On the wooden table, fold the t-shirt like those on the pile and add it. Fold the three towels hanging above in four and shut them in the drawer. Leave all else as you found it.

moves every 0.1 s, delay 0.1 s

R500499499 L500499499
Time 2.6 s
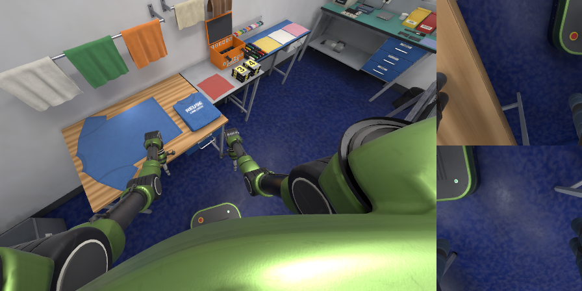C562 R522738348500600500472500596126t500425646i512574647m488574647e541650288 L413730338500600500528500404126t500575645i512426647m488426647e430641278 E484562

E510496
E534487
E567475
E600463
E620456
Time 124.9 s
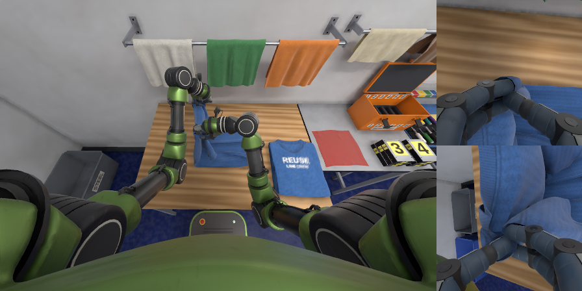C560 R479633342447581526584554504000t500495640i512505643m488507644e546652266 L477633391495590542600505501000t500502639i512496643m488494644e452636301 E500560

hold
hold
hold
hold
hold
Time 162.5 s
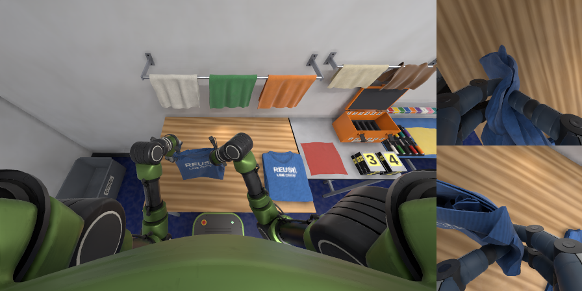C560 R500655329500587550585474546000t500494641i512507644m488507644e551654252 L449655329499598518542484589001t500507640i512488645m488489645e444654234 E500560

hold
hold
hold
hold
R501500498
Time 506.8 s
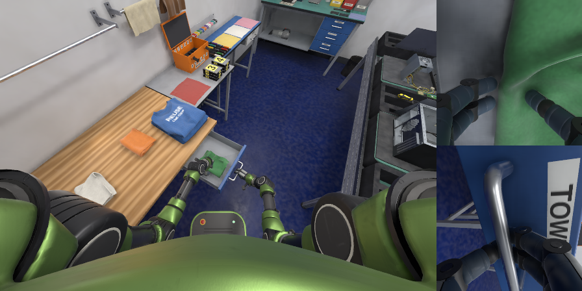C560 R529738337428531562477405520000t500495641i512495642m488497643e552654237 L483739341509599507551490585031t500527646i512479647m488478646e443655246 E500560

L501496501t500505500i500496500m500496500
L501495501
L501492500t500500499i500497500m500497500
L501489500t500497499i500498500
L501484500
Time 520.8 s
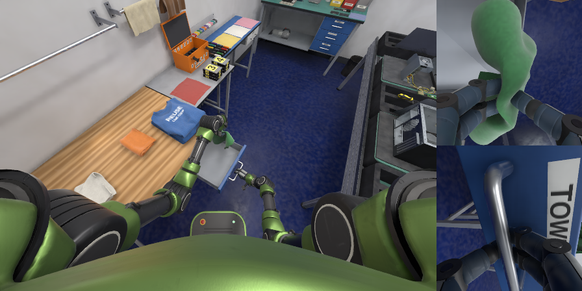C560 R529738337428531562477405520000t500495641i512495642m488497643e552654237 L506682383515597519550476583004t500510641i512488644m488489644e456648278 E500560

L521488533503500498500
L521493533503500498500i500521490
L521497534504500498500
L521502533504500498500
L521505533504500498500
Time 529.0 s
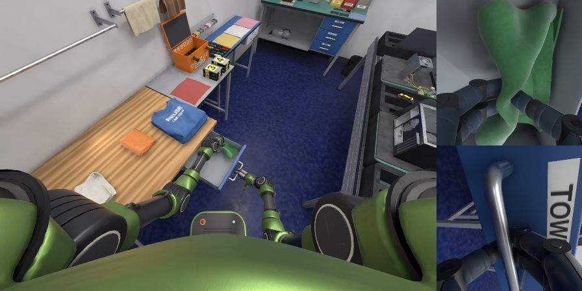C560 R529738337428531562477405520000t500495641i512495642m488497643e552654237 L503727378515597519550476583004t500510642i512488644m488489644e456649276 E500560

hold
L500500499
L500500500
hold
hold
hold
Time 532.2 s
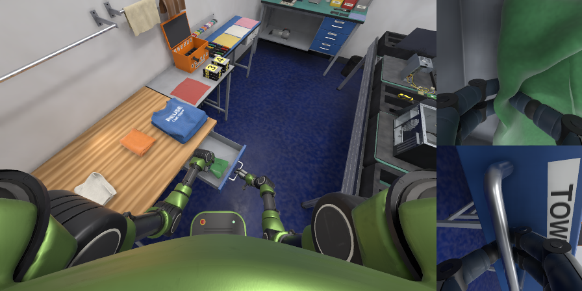C560 R529738337428531562477405520000t500495641i512495642m488497643e552654237 L481736340493597478550523584004t500509641i512487645m488488645e448653260 E500560

L490499482487500507500t500477487
L491499484488500507500m500522489
L493499488490500507500
L495499491492500506500t500477487i500524488
hold
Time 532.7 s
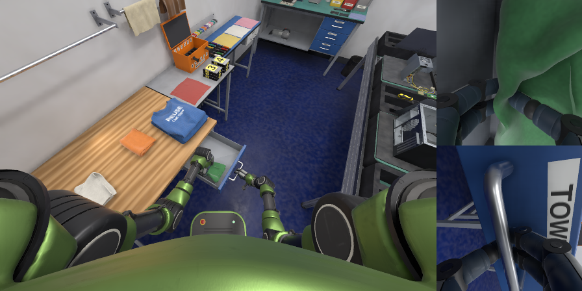C560 R529738337428531562477405520000t500495641i512495642m488497643e552654237 L477736334484591463547540579003t500508640i512487646m488488645e449653262 E500560

L498499497497500502500
L499499498
hold
hold
L501499500
L502499502t500485493i500517492m500516492
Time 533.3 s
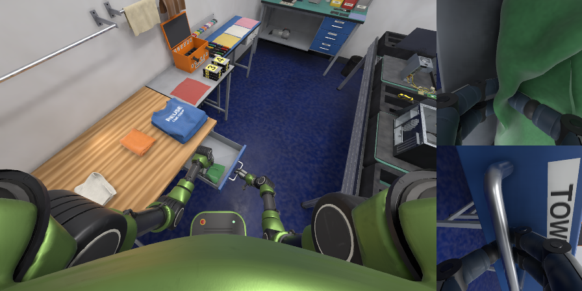C560 R529738337428531562477405520000t500495641i512495642m488497643e552654237 L476736332481589459546546576003t500507640i512487646m488488645e450652264 E500560

L502500503t500502501i500503498m500502498
L502499503t500512505i500495501m500494501
L502498503t500519505i500489501m500488501
L502497503t500515504i500492500m500491501
L502494503501500499500t500513501i500490500m500490500
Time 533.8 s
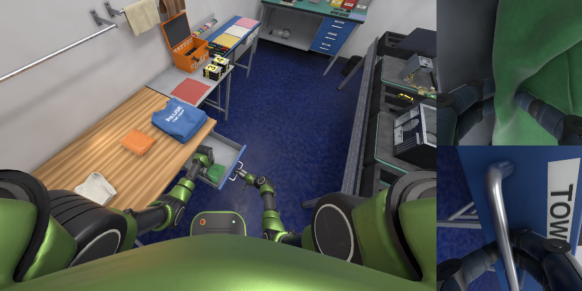C560 R529738337428531562477405520000t500495641i512495642m488497643e552654237 L476736334481589459546546577019t500518644i512482646m488482646e451652266 E500560

L502491502502500499500t500504500i500496500m500496500
L502485502503500498500t500503500i500496500m500496500
L501478501505500497500t500501500
L501470500507500496500i500498500
L500464499509500494500t500502500i500498500m500498500
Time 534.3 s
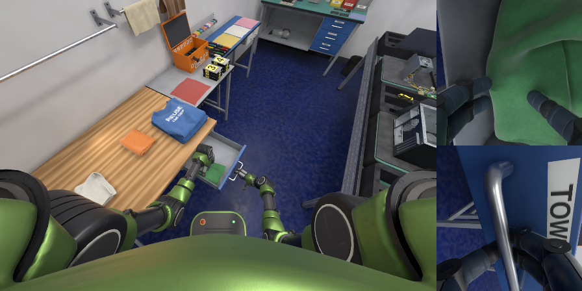C560 R529738337428531562477405520000t500495641i512495642m488497643e552654237 L477732335482590461546543578038t500528646i512473646m488473647e450653264 E500560

L499458498511500493500
L498452496514500491500t500502500i500498500m500498500
L496448494515500491500
L493446492516500490500
L490445490516500491500
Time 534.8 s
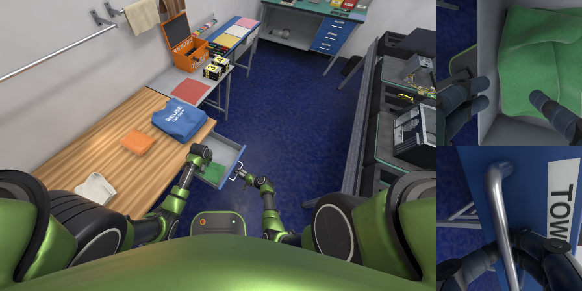C560 R529738337428531562477405520000t500495641i512495642m488497643e552654237 L477716335491597476550525583043t500531646i512471647m488471647e445654252 E500560

L487449490514500491500
L489462492510500494500
L493478495
hold
hold
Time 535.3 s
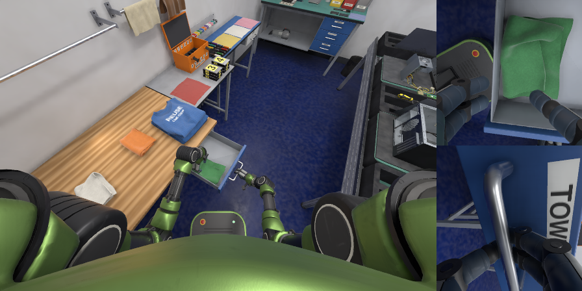C560 R529738338428531562477405520000t500495641i512495642m488497643e552654238 L474699333501600493551506586043t500531646i512470647m488471647e442654239 E500560

hold
hold
L491497500501500500500
L481494502502500499500
L465491504503500499500
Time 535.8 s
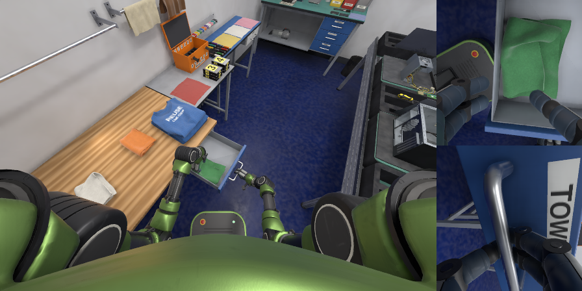C560 R529738337428531562477405520000t500495641i512495642m488497643e552654237 L472698333501600493551505586043t500531646i512470647m488471647e442654239 E500560

L453488505504500499500
L445487504504500499500
L441486503505500499500
L439487501505500499500
L438488499505500500500
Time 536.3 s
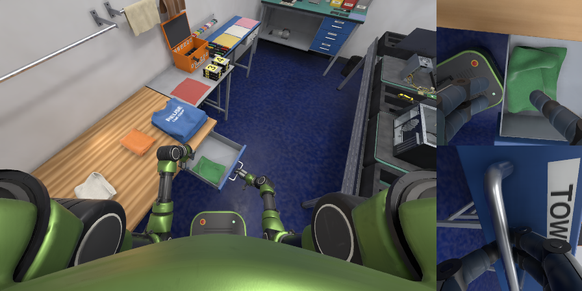C560 R529738337428531562477405520000t500495641i512495642m488497643e552654237 L454694335504600498551500586043t500531646i512470647m488471647e443654236 E500560

L438489498505500500500
L438491496505500500500
L438492495505500500500
L438493494504500500500
L438495492504500500500
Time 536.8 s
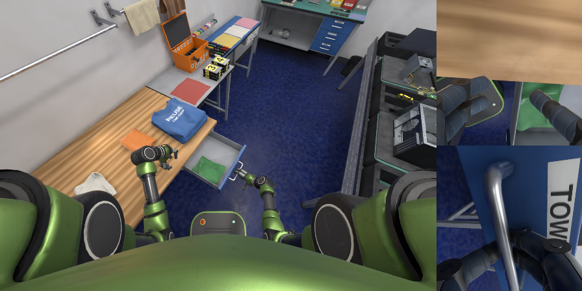C560 R529738337428531562477405520000t500495641i512495642m488497643e552654237 L430690334505600505551493586043t500531646i512470647m488471647e447654236 E500560

L438496491504500500500
L438498490
L439498489503501500500
L439499488
L439499486502502499500
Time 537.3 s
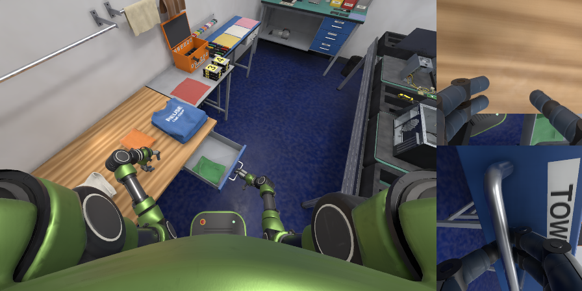C560 R529738337428531562477405520000t500495641i512495642m488497643e552654237 L406689331506599510552489585043t500531646i512470647m488471647e446654243 E500560

L439499485
L439499483501502500500
L439499482
L440500482501501500500
L440500481501501500500
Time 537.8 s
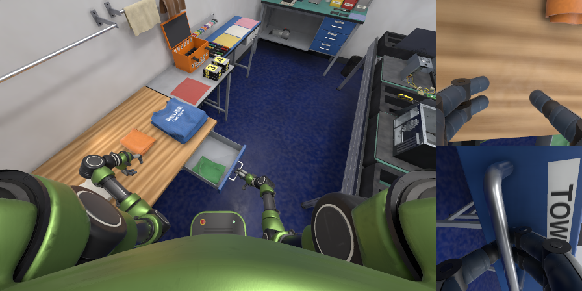C560 R529738337428531562477405520000t500495641i512495642m488497643e552654237 L383690325507599512553486584043t500531646i512470647m488471647e437654251 E500560

L441500480501501500500
L441499478501502500500
L442499476501502500500
L443499475501502500500
L444500473502502500500
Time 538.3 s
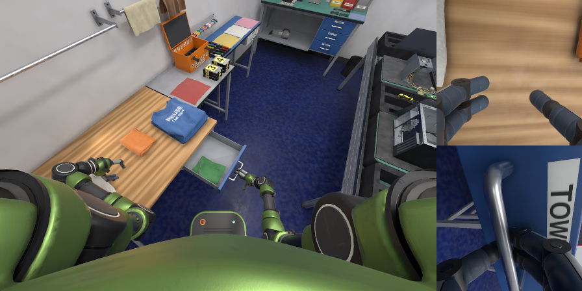C560 R530738337428531562477405520000t500495641i512495642m488497643e552654237 L360690318508599513555485582043t500531646i512470647m488471647e423652257 E500560

L445500470
L447500466501501500500
L450500463501501500500
L452501460500501500500
L454503458
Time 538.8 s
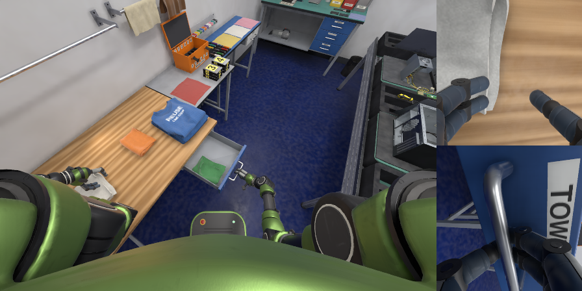C560 R530738337428531562477405520000t500495641i512495642m488497643e553654237 L339691306509598515556482581043t500531646i512470647m488471647e408647258 E500560

L455505457499501500500
L456507456
L459508456498501501500
L466509460
L475508467499501501500
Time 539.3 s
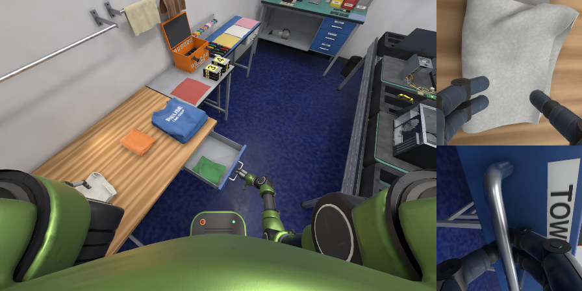C560 R530738338428531562477405520000t500495641i512495642m488497643e553654238 L322693290510599514557483580043t500531646i512470647m488471647e393639255 E500560

L485505478
hold
hold
hold
hold
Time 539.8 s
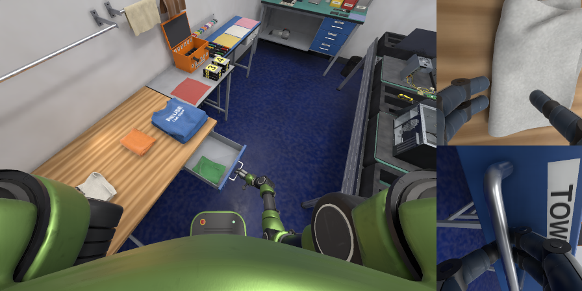C560 R530738338428531562477405520000t500495641i512495642m488497643e553654238 L317695283509599513558484580043t500531646i512470647m488471647e387635252 E500560

hold
L501502499
L501507499
L501513499
L501517499
L501520499500500500500
L501521499
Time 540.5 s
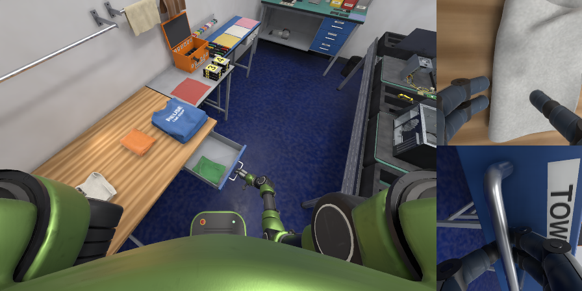C560 R530738338428531562477405520000t500495641i512495642m488497643e553654238 L317699283509599513558484580043t500531646i512470647m488471647e387635252 E500560

L501519499
L501516499
L501512499
L501509499
L501507499
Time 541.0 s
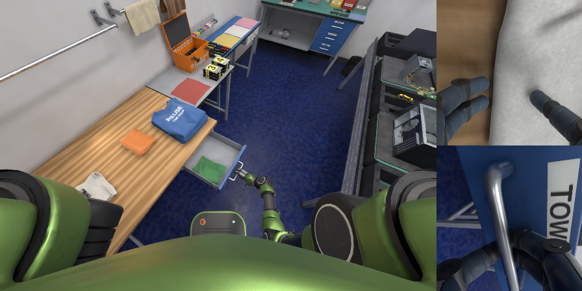C560 R530738338428531562477405520000t500495641i512495642m488497643e553654238 L317706283509599513558484580043t500531646i512470647m488471647e385633252 E500560

hold
L502503500t500494498i500505499m500505499
L503501501t500497500i500503500m500503500
Lt500493499i500505499m500505499
L503500502t500481494i500514496m500514496
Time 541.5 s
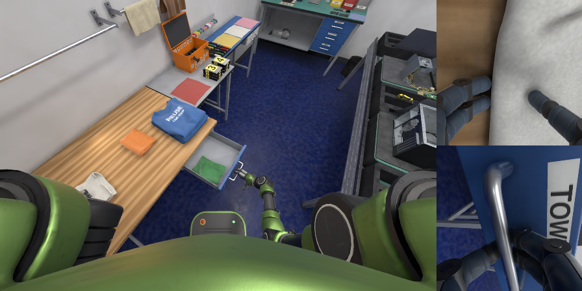C560 R530738338428531562477405520000t500495641i512495642m488497643e553654238 L317708283509599513558484580038t500528645i512473646m488473646e384633253 E500560

L503500502t500469487i500524492m500524492
L503500502t500469485i500525491m500525491
L503500502t500479489i500519493m500520493
L504501502t500484494i500514496m500514496
L504501502t500486494i500513496m500513496
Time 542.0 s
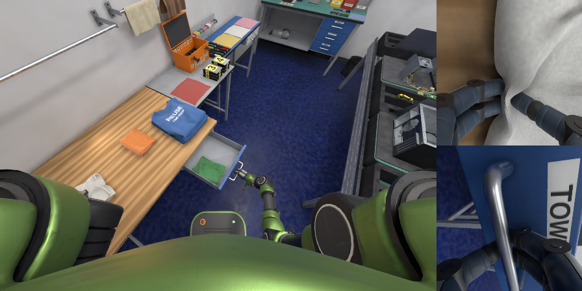C560 R530738338428531562477405520000t500495641i512495642m488497643e553654238 L317708284509599513558484580005t500510639i512488642m488488642e385633253 E500560

L504501502t500482492i500516495m500515495
L504501502t500480490i500518493m500518493
L504501502t500479489i500519492m500519492
L504502502t500478487i500520491m500520491
L504502502t500477487
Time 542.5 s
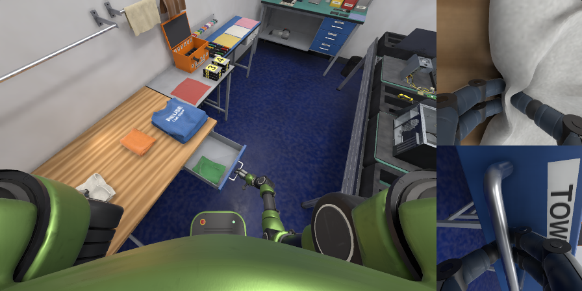C560 R530738338428531562477405520000t500495641i512495642m488497643e553654238 L318708285509599513558484580004t500510641i512488644m488489644e386634253 E500560

L505502502
L505502502
L504502502i500521491m500520491
hold
L503502501
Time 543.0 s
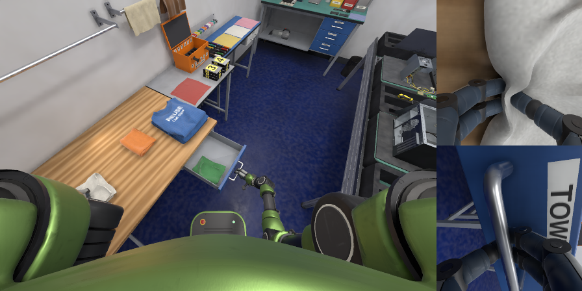C560 R530738338428531562477405520000t500495641i512495642m488497643e552654238 L319708286509599513558484580004t500509641i512488644m488489644e387635254 E500560

hold
hold
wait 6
L503496500
L503489501
L505479503501500500500
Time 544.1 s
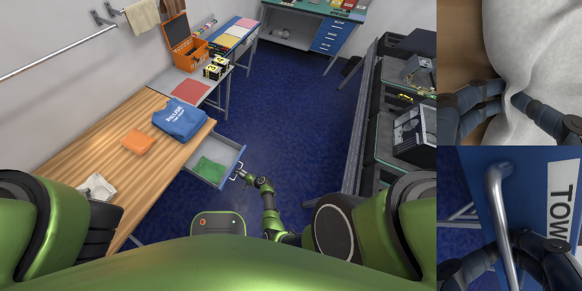C560 R530738338428531562477405520000t500495641i512495642m488497643e552654238 L319708287509599513558484580004t500510641i512488644m488489644e387635254 E500560

L505470505502500501500
L508465507503500501500t500476486i500521490
L510463510504500501500
L512463513505499501500m500520490
L513465515505499501500
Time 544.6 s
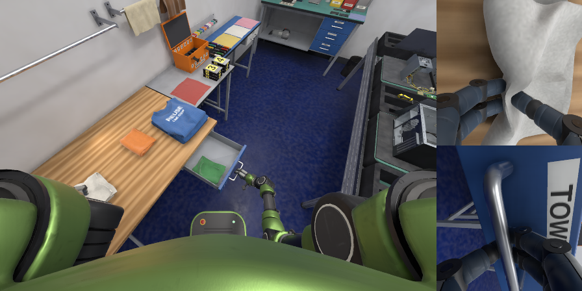C560 R530738338428531562477405520000t500495641i512495642m488497643e553654238 L321698289508599515558483580004t500510641i512489644m488489644e392638254 E500560

L514466516504499502500
L515467517504499502500
L517468519
L519471520502499501500
L520472522502499501500
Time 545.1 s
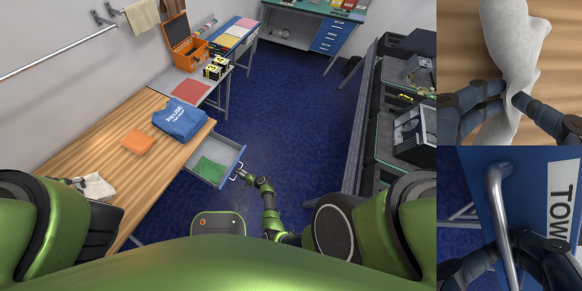C560 R530738338428531562477405520000t500495641i512495642m488497643e553654238 L326686296505598520557480580004t500510641i512489644m488489644e398642255 E500560

L521474523502499501500
L522476524502499502500
L523478524
L525480525501499501500
L526482525501499501500
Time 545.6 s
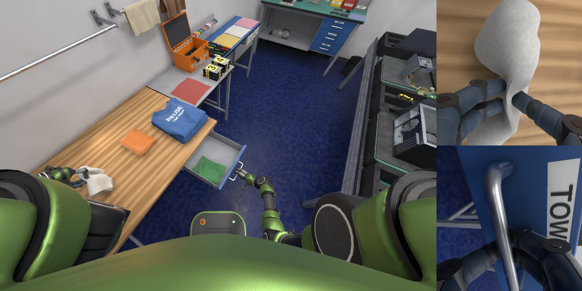C560 R530738338428531562477405520000t500495641i512495642m488497643e553654237 L334676305503597522557480580004t500510641i512489644m488489644e403645257 E500560

L527485525
L529488524500499500500
L531489523500499499500
L533491521
L534492519499499498500
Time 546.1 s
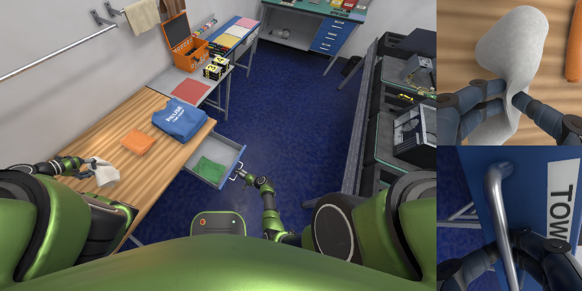C560 R530738337428531562477405520000t500495641i512495642m488497643e553654237 L343671315502598522556481581004t500510641i512489644m488489644e409647259 E500560

L535493518
L536493517499499498500
L537494517
L537495515499499498500
L537495515
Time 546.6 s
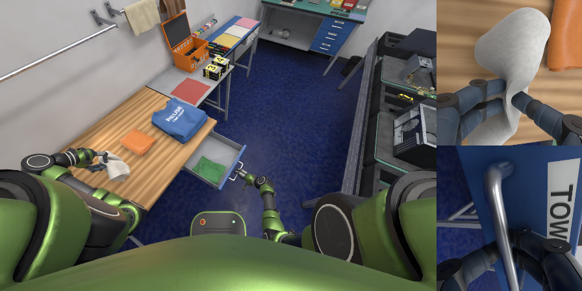C560 R530738337428531562477405520000t500495641i512495642m488497643e552654237 L357668323503598521554481582004t500510641i512489644m488489644e416649260 E500560

L538496514
L538497514499500499500
L538498513499500498500
L538498512
L539498511
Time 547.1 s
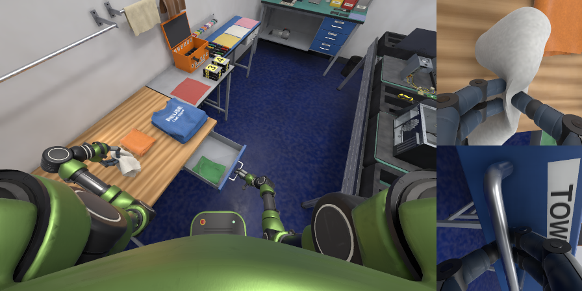C560 R530738337428531562477405520000t500495641i512495642m488497643e552654237 L371667329505598519554482582004t500510641i512489644m488489644e424651260 E500560

L539498510499500499500
L539498509
L539498508
L540498507500500498500
L540498507500500498500
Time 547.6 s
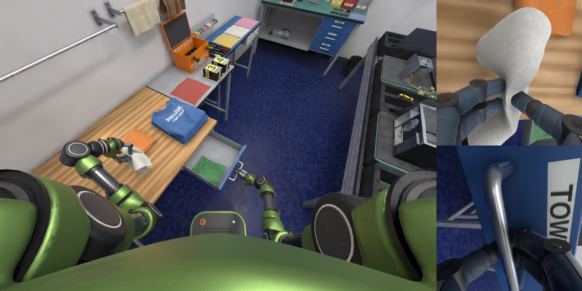C560 R529738337428531562477405520000t500495641i512495642m488497643e552654237 L385667333506598517553482583004t500510641i512489644m488489644e431653257 E500560

L540498506
L540498505499501499500
L540499505
L540499504
L540499504500500499500
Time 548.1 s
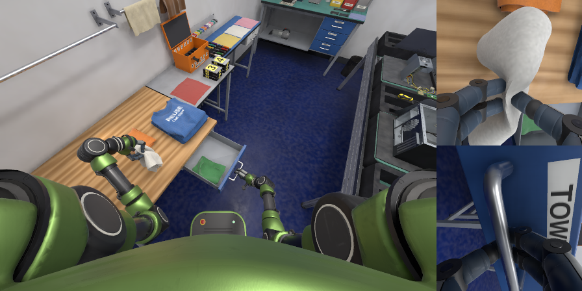C560 R529738337428531562477405520000t500495641i512495642m488497643e552654237 L400667336508598516554482582004t500510641i512489644m488489644e437654254 E500560

L539499503
L534498503500500499500
L527499502
L518499501500500499500
hold
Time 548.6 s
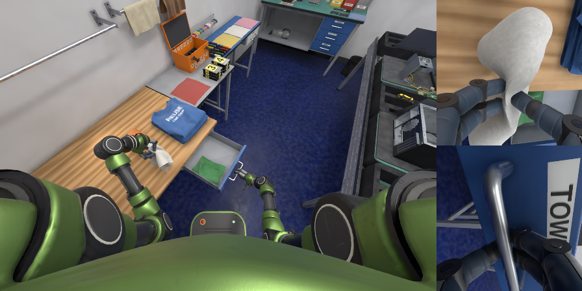C560 R529738337428531562477405520000t500495641i512495642m488497643e552654237 L414667338508598516554482582004t500510641i512489644m488489644e441654250 E500560

hold
hold
hold
hold
hold
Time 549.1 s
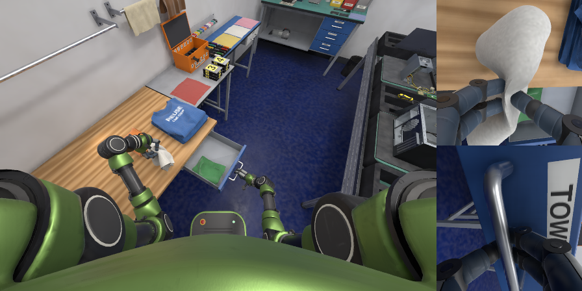C560 R529738337428531562477405520000t500495641i512495642m488497643e552654237 L417667338509598516554482582004t500510641i512489644m488489644e442654249 E500560

hold
hold
hold
hold
hold
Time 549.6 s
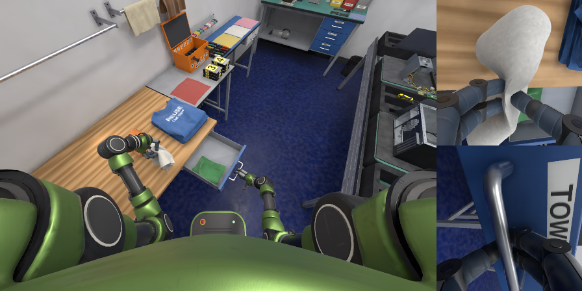C560 R529738337428531562477405520000t500495641i512495642m488497643e552654237 L416667338509598516554482582004t500510641i512489644m488489644e442654249 E500560

hold
hold
hold
hold
hold
